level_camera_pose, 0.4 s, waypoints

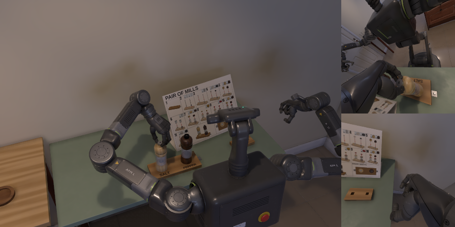R 536 989 1175, -39 92 -3, -6 0 100, 29, tips 16 17 107, 16 77 107, 6 43 74, -10 40 66, -21 40 59. L -67 971 993, 0 100 0, -85 0 53, 16, tips 16 -30 124, 24 -62 125, 6 -62 125, -10 -43 56, -22 -42 51. Base. Camera 1164, -1 63 78, 100 2 0
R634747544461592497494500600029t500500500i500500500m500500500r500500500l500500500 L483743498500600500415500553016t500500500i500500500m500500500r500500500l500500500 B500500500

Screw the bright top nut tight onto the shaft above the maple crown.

Rm500500499 L483743498500600500414500551003i500499500m500499500
